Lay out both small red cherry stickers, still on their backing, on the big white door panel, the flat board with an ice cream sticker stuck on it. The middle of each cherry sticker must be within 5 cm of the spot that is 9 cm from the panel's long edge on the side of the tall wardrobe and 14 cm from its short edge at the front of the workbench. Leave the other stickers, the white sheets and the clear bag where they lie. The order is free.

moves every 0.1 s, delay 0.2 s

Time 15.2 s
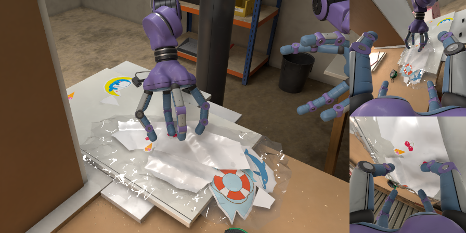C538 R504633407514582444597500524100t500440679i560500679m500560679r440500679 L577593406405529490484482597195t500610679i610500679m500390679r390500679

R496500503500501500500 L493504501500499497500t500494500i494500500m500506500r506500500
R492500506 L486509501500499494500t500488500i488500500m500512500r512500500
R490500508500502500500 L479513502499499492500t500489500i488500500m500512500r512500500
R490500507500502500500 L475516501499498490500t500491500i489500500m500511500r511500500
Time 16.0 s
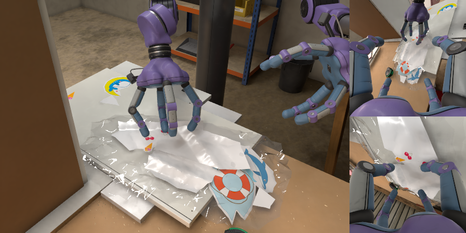C538 R499633411512582443598500521100t500440679i560500679m500560679r440500679 L565602407412545487479486597165t500594679i591500679m500409679r409500679

R489500506501502500500 L473519502500498489500t500492500i489500500m500511500r511500500
R489500505501502500500 L473519502500498489500t500491500i488500500m500512500r512500500
R489500504500502500500 L474519502499498488500t500491500i488500500m500512500r512500500
R489500504 L473519501499497488500t500491500i488500500m500512500r512500500
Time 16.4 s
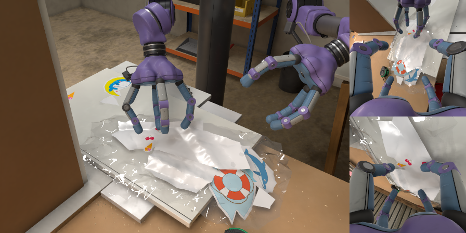C538 R494633414510582444598500518100t500440679i560500679m500560679r440500679 L554611408421559484474491596143t500585679i577500679m500423679r423500679

R494500503500501500500 L473520501499497489500t500491500i488500500m500512500r512500500
L474520502500498489500t500491500i495500500m500505500r505500500
R500500500 L479517502500498490500t500489500i495500500m500505500r505500500
L483512501499499492500t500488500
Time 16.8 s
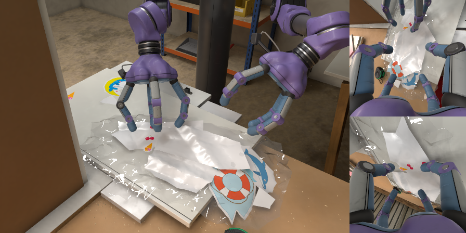C538 R491633415509582443599500516100t500440679i560500679m500560679r440500679 L543620409432571481470497595117t500574679i563500679m500437679r437500679

L491507501t500497499i493500499m500507499r507500499
L497502500t500488497i478500495m500522495r522500495
L500500500500499500500t500495499i493500499m500507499r507500499
Lt500498501i506500501m500494501r494500501
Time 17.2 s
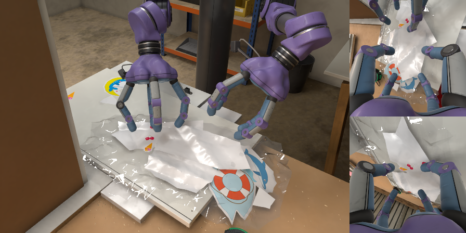C538 R491633415509582443599500516100t500440679i560500679m500560679r440500679 L538624409439577480468500595101t500563679i558500679m500442679r442500679

hold
hold
R492501503500501500500 L500509500
R484501506500502500500 L500518500
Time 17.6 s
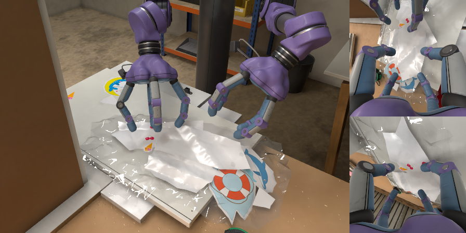C538 R491633415509582443599500516100t500440679i560500679m500560679r440500679 L538624409439577479468500595098t500560679i558500679m500442679r442500679

R480501507500503500500 L500520500
R481500507500503500500 L500515500
R481500508500503500500 L500511500
R481500508500503500500 L500509500
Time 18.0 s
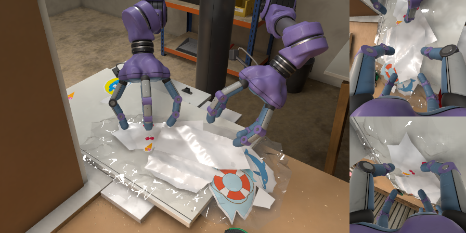C538 R484634417507582443599500512100t500440679i560500679m500560679r440500679 L538630409439577479468500595100t500560679i560500679m500440679r440500679

R482500509500503500500 L500505500
R483500508500503500500
R489500505
hold
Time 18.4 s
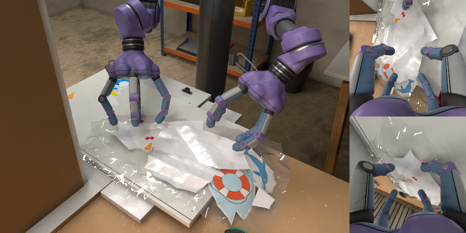C538 R476633421504582443600500508100t500440679i559500679m500560679r440500679 L538633409439577479468500595100t500560679i560500679m500440679r441500678

hold
R493500505500501501500 L500501500r498500501
R486500509500503501500
R483501510500504500500 Lr497500501
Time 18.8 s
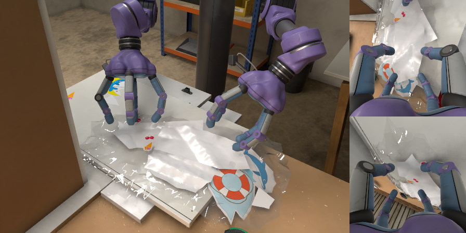C538 R474633422504582443600500507100t500440679i559500679m500560679r440500679 L538633409439577479468500595100t500560679i560500679m500440679r442500678

R483501508500504500500
R482501508500504500500
R481499507500504500500 Lr496500501
R481500506500504500500
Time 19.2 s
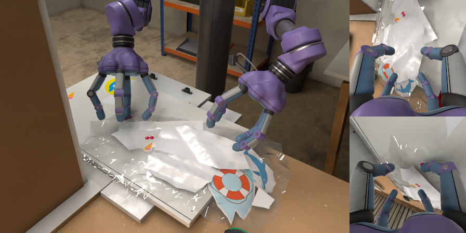C538 R467634426500582443600501501100t500440679i559500679m500560679r440500679 L538633409439577479468500595100t500560679i560500679m500440679r442500679

R481501506500503500500 Lr495500500
R481500505500503500500 L500502500
R482500504500504500500
R489500503 Lr495500501
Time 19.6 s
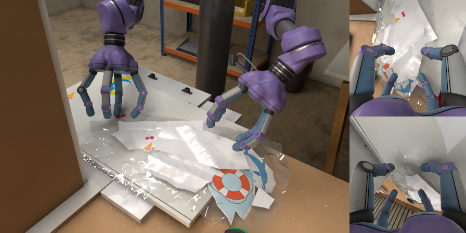C538 R459634429497582442600501496100t500440679i559500679m500560679r440500679 L538633409439577479468500595100t500560679i560500679m500440679r442500679

Lr494500501
R500500500
hold
Lr493499502
R504496498
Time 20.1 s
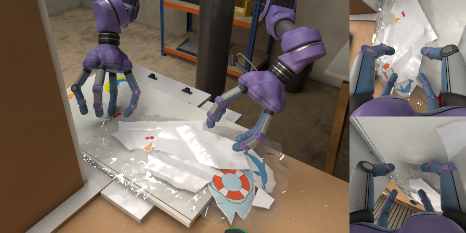C538 R455634430495582443600501493100t500440679i559500679m500560679r440500679 L538634409439577479468500595100t500560679i560500679m500440679r442500678

R508493497
R513494495 Lr493499501
R514498495
R510504496 Lr492500501
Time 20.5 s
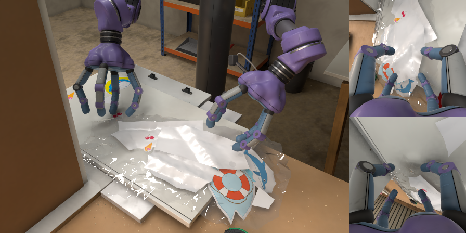C538 R457632429495582443600501493100t500440679i559500679m500560679r440500679 L538633409439577479468500595100t500560679i560500679m500440679r442500679

R503508499
R500507500
hold
Lr491499501
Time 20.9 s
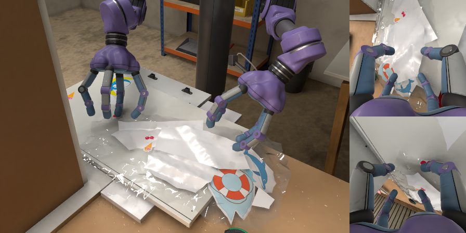C538 R460634428495582443600501493100t500440679i559500679m500560679r440500679 L538633409439577479468500595100t500560679i560500679m500440679r441500679

hold
R498500500i501500500
R490500502500502500500
R482500504500503500500
R479500505500504500500
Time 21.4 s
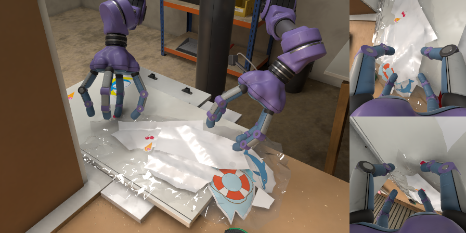C538 R460634428495582443600501493100t500440679i559500679m500560679r440500679 L538633409439577479468500595100t500560679i560500679m500440679r441500679

R478500504500504500500 Lr491500501
R477500503500504500500
R477501502500504500500
R477501501500504500500
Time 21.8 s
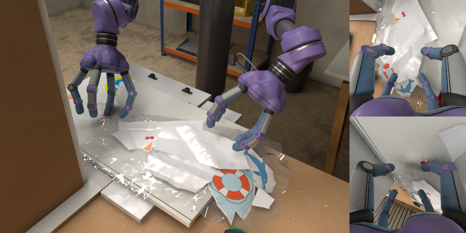C538 R451634430492582443599501487100t500440679i560500679m500560679r440500679 L538633409439577479468500595100t500560679i560500679m500440679r441500679

R479500501500504500500 Lr491500501
R487500500
R495500500500501500500
hold
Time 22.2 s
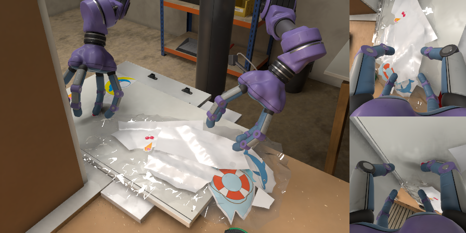C538 R441634431489582444598500481100t500440679i560500679m500560679r440500679 L538633409439577479468500595100t500560679i560500679m500440679r440500679

hold
R488500500500501500500
R476500500500502500500
R469500501500502500500
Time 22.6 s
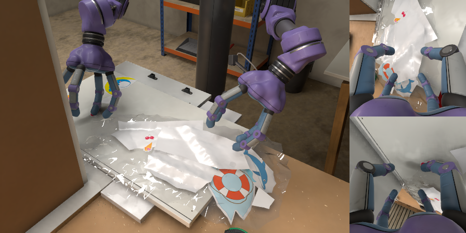C538 R440634431489582444598500481100t500440679i560500679m500560679r440500679 L538633409439577479468500595100t500560679i560500679m500440679r440500679

R469500501500502500500 Lr491500501
R469500502500502500500
R471500503500502500500
R482499502
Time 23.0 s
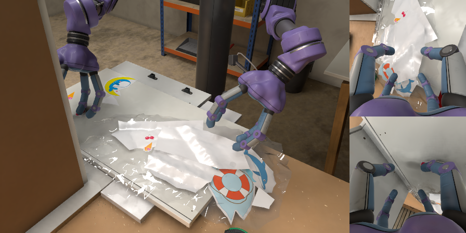C538 R427634431487582444597500478100t500440679i560500679m500560679r440500679 L538633409439577479468500595100t500560679i560500679m500440679r440500679

R494500501500501500500
hold
R500500500
hold
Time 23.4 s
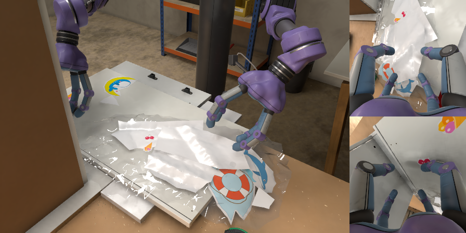C538 R421634432486582444597500476100t500440679i560500679m500560679r440500679 L538633409439577479468500595100t500560679i560500679m500440679r440500679

hold
hold
hold
R504489498500498500500
R510478496500497500500
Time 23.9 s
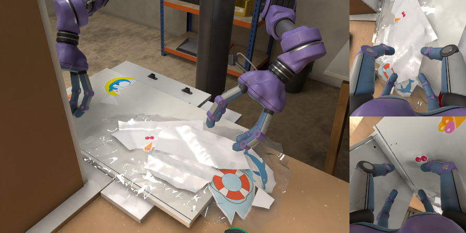C538 R421634432486582444597500476100t500440679i560500679m500560679r440500679 L538633409439577479468500595100t500560679i560500679m500440679r440500679

R521471491500496500500
R531473487500495500500
R540482483500494500500
R545492482500494500500
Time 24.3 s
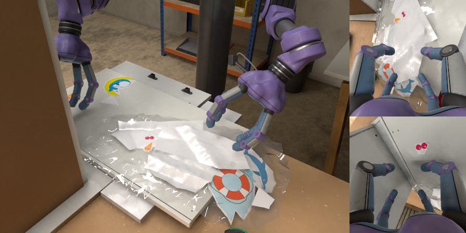C538 R427625429488582444598500480100t500440679i560500679m500560679r440500679 L538633409439577479468500595100t500560679i560500679m500440679r440500679

R547499481500494500500
R547503481500494500500
R546505480500494500500
R546505481500494500500
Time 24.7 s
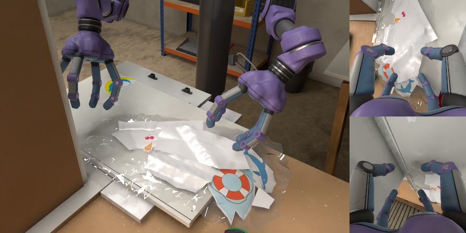C538 R446621422494582443599500489100t500440679i560500679m500560679r440500679 L538633409439577479468500595100t500560679i560500679m500440679r440500679

R546505482500494500500
R547505481500495500500
R547505481500495500500
R545504482500494500500
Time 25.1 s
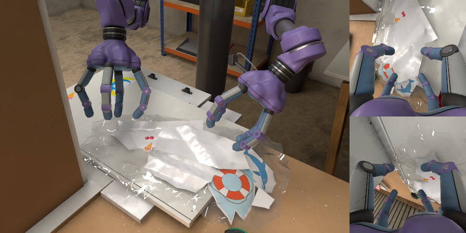C538 R466624414499582443600500498100t500440679i560500679m500560679r440500679 L538633409439577479468500595100t500560679i560500679m500440679r440500679

R538502485499495500500
R530502488499497500500
R517501493500498500500
hold
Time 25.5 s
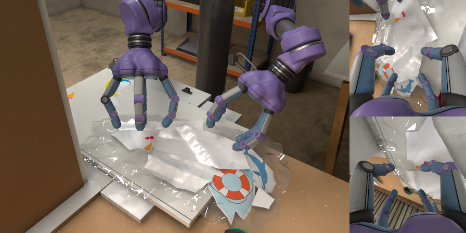C538 R484625406503582443600501506100t500440679i560500679m500560679r440500679 L538633409439577479468500595100t500560679i560500679m500440679r440500679

hold
hold
hold
hold
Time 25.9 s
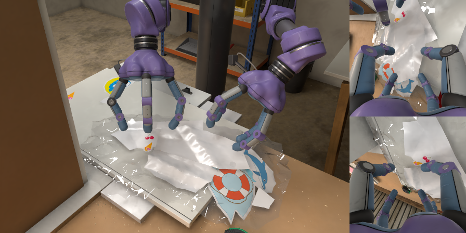C538 R487625405503582443600501507100t500440679i560500679m500560679r440500679 L538633409439577479468500595100t500560679i560500679m500440679r440500679

hold
R499501501
hold
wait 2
R501509496 Lr492500501
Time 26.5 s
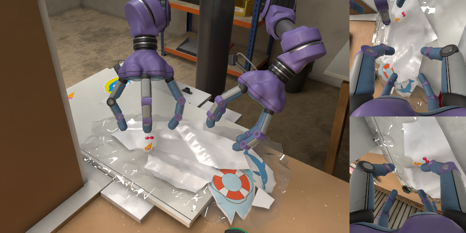C538 R486625405503582443600501507100t500440679i560500679m500560679r440500679 L538633409439577479468500595100t500560679i560500679m500440679r440500679

R502517493
R502518494
R501513498
R500509500
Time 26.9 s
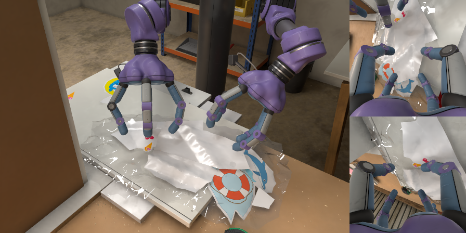C538 R487629404504582443600501507100t500440679i560500679m500560679r440500679 L538633409439577479468500595100t500560679i560500679m500440679r440500679

R500506500
R499503500
hold
R500500500
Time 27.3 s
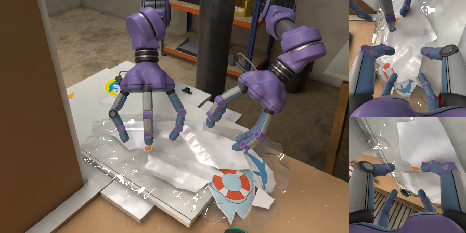C538 R487633403503582443600501507100t500440679i560500679m500560679r440500679 L538633409439577479468500595100t500560679i560500679m500440679r440500679

hold
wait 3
R497501505
R494501510500501500500
R492500512 Lr492500502
